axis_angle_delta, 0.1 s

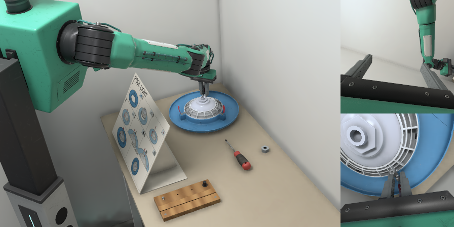R 714 -279 50, 0 0 -100, -1 100 0, 13. L 412 -59 407, 57 -78 27, 14 -23 -96, 110. Base. Camera -864 -1083 1202, 69 44 -58, 47 -88 -10

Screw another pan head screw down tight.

right position: 0.1 -0.2 0.0; rotation: 0.00 0.00 1.00 26.9
left position: 0.0 0.0 0.0; rotation: 0.84 0.55 0.00 0.1
base: 0.0 0.0 0.0
